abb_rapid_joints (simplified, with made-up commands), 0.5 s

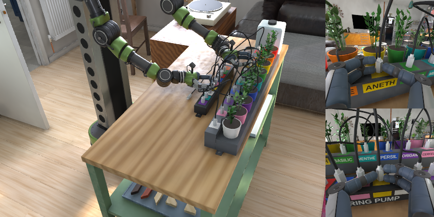R joints -13 10 54 120 -38 -39, 683 -43 857, 99 9 -5, 9 -99 5, 11, tips 0 -13 127, 12 16 132, -12 14 131. L joints 5 21 45 106 -53 -31, 757 170 892, 100 -9 -2, -9 -99 -6, 11, tips 0 13 127, 12 -16 131, -12 -15 131. Torso joints 677. Base. Camera 1259 -1076 1627, -52 60 -61, 78 62 -6
T_ROB_R: MoveAbsJ [-12.7,10.3,53.6,119.9,-38.2,-39.0], v10, fine, tool0;
T_ROB_R: g_MoveTo 10.8;
T_ROB_R: Set_thumb [0.0,-13.0,126.9];
T_ROB_R: Set_index [11.5,15.8,131.6];
T_ROB_R: Set_middle [-11.5,14.0,131.2];
T_ROB_L: MoveAbsJ [4.8,20.5,44.6,106.2,-52.6,-31.0], v10, fine, tool0;
T_ROB_L: g_MoveTo 11.4;
T_ROB_L: Set_thumb [0.0,13.2,126.9];
T_ROB_L: Set_index [11.5,-15.8,131.2];
T_ROB_L: Set_middle [-11.5,-14.7,131.0];
Set_torso [676.6];
Set_base [0.0,0.0,0.0];

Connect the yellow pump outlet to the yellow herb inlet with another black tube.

T_ROB_R: MoveAbsJ [-13.4,0.8,71.8,105.6,-34.5,-20.5], v150, fine, tool0;
T_ROB_R: g_MoveTo 28.5;
T_ROB_R: Set_thumb [0.0,-22.6,129.5];
T_ROB_R: Set_index [11.5,22.1,130.9];
T_ROB_R: Set_middle [-11.5,24.4,130.4];
T_ROB_L: MoveAbsJ [6.0,8.8,65.7,97.2,-51.5,-17.0], v200, fine, tool0;
T_ROB_L: g_MoveTo 27.7;
T_ROB_L: Set_thumb [0.0,22.5,129.0];
T_ROB_L: Set_index [11.5,-21.7,130.8];
T_ROB_L: Set_middle [-11.5,-22.8,130.3];
Set_base [0.2,0.1,0.0];
